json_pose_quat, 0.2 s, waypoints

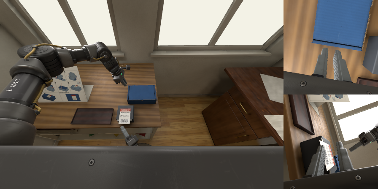R 275 120 903, 81 59 -2, 8 -8 99, 24. L 599 128 962, 3 -29 -95, -100 4 -5, 13. Base. Head 0 56. Camera 122 0 1520, 56 0 -83, 0 -100 0
{"right": {"position": [0.275, 0.120, 0.903], "rotation": [0.284, 0.359, 0.616, 0.641], "gripper": 0.024}, "left": {"position": [0.599, 0.128, 0.962], "rotation": [0.090, 0.683, -0.715, 0.120], "gripper": 0.013}, "base": [0.000, 0.000, 0.000], "head": [0.002, 0.976]}

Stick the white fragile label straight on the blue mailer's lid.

{"right": {"position": [0.267, 0.116, 0.887], "rotation": [0.327, 0.367, 0.628, 0.603]}, "left": {"position": [0.599, 0.124, 0.964], "rotation": [0.089, 0.700, -0.703, 0.085]}, "base": [0.000, 0.000, -0.001], "head": [-0.008, 0.974]}
